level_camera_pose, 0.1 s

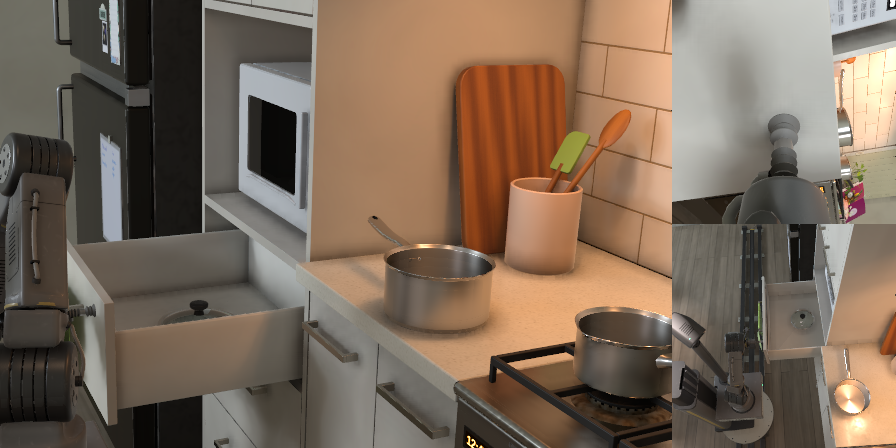R -418 635 1637, 90 0 44, 0 -100 0, 0. Base. Camera 796, 1 27 96, 100 -4 0
R396659659590500544500400500000 B500500500

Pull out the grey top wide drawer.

R395659659590500544500400500000
